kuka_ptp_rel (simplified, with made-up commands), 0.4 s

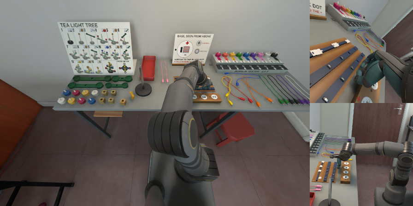R joints 87 -32 78 117 -5 49 80, 442 -64 25, 17 -2 -99, 19 -98 5, 4, tips 15 28 90, 15 52 92, 5 37 62. Torso joints 240. Base. Camera 10 166 478, 56 5 -83, 9 -100 0

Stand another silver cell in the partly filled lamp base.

PTP_REL {A1 2.40, A2 -0.58, A3 1.96, A4 -1.84, A5 0.88, A6 2.33, A7 2.20}
